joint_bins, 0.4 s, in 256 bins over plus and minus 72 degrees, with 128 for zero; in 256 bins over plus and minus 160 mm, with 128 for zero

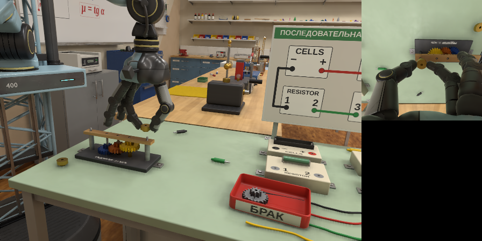R joints 34 51 59 98 -49 62 -158, 740 62 939, -1 0 -100, -94 -34 1, 22, tips 0 -24 176, 30 94 177, 0 21 178, -30 95 176. Torso joints 475. Camera 1235 -384 1148, -62 73 -29, 76 65 3

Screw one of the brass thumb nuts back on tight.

128 130 128 127 126 128 122 12 128 128 128 128 128 128 128 128 128 128 128 128 128
